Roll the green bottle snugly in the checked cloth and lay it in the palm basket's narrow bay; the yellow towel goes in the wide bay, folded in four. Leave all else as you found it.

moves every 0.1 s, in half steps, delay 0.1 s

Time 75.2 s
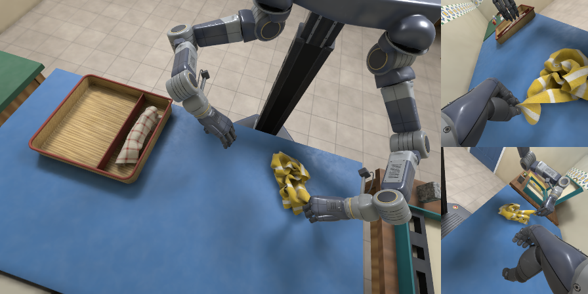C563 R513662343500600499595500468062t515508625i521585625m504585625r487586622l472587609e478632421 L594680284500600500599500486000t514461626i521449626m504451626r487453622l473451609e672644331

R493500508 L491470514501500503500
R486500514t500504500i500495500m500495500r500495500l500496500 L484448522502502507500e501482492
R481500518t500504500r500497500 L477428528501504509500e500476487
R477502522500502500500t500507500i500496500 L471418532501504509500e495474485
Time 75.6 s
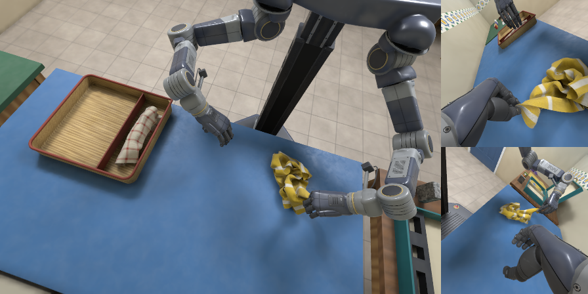C563 R510663345500600499595500468052t515512625i521579625m504580625r487581622l472581609e478632423 L591671287497600501599504484000t514461626i521450626m504451626r487453622l473451609e673642330

R477502522t500502500i500499500r500499500 L469414533503502510500
R477500522t500507499i500496500m500497500 L471412534503502510500
R477500522t500499500i500501500m500499500 L471414534503504510500
R475502523t500498500 L471414534503504510500e485468484
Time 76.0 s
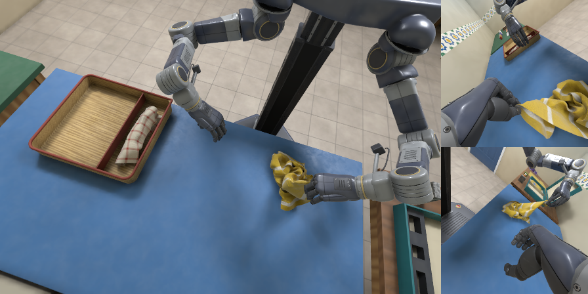C563 R505663349500600499594500467043t515519624i521576625m504577625r488579622l472581609e478633428 L584652294489599502598511482000t514461626i521450626m504451626r487453622l473451609e671636327

R475502521m500501500 L471412534502504511500e485466484
R477502522500502500500m500501500 L468414535502504511500e480468484
R477502522 L466416534503502510500e476468485
R477502522 L459420536503502510500m500505498e471468485
